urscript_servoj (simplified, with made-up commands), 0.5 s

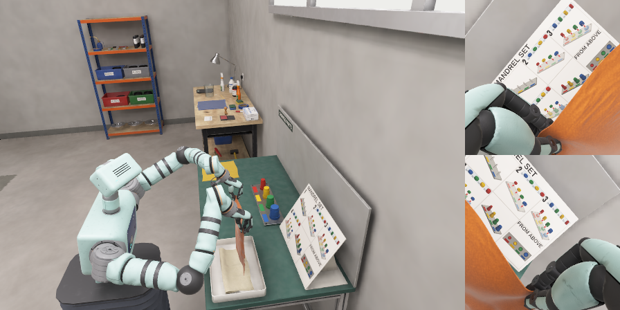R joints 86 42 -30 95 106 -139 102, 572 -133 327, 0 0 -100, 100 1 0, 0, tips 12 33 106, 18 41 105, 3 42 105. L joints 110 52 -69 93 108 -104 98, 570 83 326, 0 0 -100, -100 1 0, 0, tips 13 -32 105, 20 -39 105, 4 -39 106. Torso joints 224. Base. Camera 457 -1069 1131, 8 89 -45, 99 -11 -4
right: servoj([1.4923, 0.7295, -0.5223, 1.6541, 1.8479, -2.4344, 1.7862])
right: rq_move(255)
right: set_thumb([0.012, 0.033, 0.106])
right: set_index([0.018, 0.041, 0.105])
right: set_middle([0.003, 0.042, 0.105])
left: servoj([1.9192, 0.9009, -1.2062, 1.6210, 1.8785, -1.8105, 1.7084])
left: rq_move(255)
left: set_thumb([0.013, -0.032, 0.105])
left: set_index([0.020, -0.039, 0.105])
left: set_middle([0.004, -0.039, 0.106])
set_torso([0.224])
set_base([0.000, 0.000, 0.0000])

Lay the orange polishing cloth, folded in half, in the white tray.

right: servoj([1.4571, 0.6878, -0.4975, 1.6084, 1.7470, -2.3889, 1.7012])
right: set_thumb([0.014, 0.047, 0.101])
right: set_index([0.016, 0.032, 0.101])
right: set_middle([0.004, 0.038, 0.103])
left: servoj([1.8845, 0.8728, -1.2055, 1.5718, 1.8263, -1.7752, 1.6649])
left: rq_move(254)
left: set_thumb([0.013, -0.045, 0.100])
left: set_index([0.017, -0.032, 0.101])
left: set_middle([0.004, -0.034, 0.103])
set_base([0.000, 0.000, -0.0001])
